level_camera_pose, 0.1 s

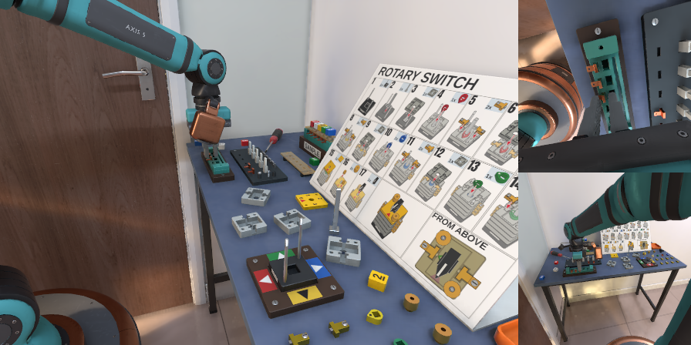R -134 292 800, 0 100 0, 95 0 31, 14. Camera 1119, 0 40 91, 100 0 0
R466573450500600500595500531014

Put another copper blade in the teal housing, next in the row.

R476570447
